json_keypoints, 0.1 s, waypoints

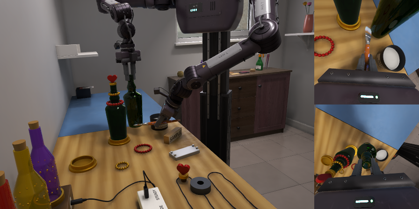R 328 -289 267, -1 -1 -100, -96 27 1, 26. L 336 -155 60, 1 -60 -80, -94 -28 20, 10. Base. Camera 1203 327 429, -84 -47 -27, -47 88 -6
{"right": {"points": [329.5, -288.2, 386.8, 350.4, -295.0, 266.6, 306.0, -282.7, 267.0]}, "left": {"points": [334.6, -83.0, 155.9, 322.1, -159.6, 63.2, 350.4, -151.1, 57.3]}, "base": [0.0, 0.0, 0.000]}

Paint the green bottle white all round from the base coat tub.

{"right": {"points": [329.8, -289.5, 388.4, 339.7, -291.8, 268.5, 320.4, -286.5, 268.4]}, "left": {"points": [336.4, -83.2, 176.1, 326.9, -158.1, 82.3, 345.7, -152.7, 78.2]}, "base": [0.0, 0.1, 0.000]}
